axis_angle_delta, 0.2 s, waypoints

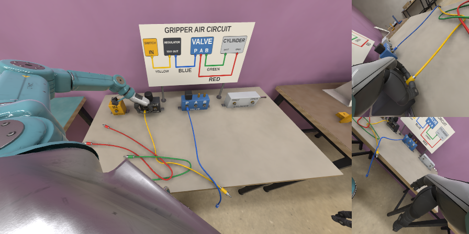R 330 -372 977, 0 0 -100, 73 68 0, 96, tips 15 -12 123, 21 106 124, 4 106 125. L 415 465 892, -1 -1 -100, -59 81 0, 1, tips 19 -35 105, 19 -57 106, 7 -45 62. Base. Head 34 49. Camera 117 44 1408, 55 37 -75, 56 -83 0

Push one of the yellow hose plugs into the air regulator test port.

right position: 0.0 0.0 0.0
left position: -0.2 -0.3 0.0; rotation: -0.60 0.51 0.62 0.3; gripper: 0.0; thumb: 0.1 -1.6 -0.9; index: 0.4 1.6 -1.0; middle: 0.0 0.0 0.0
base: 0.0 0.0 0.0
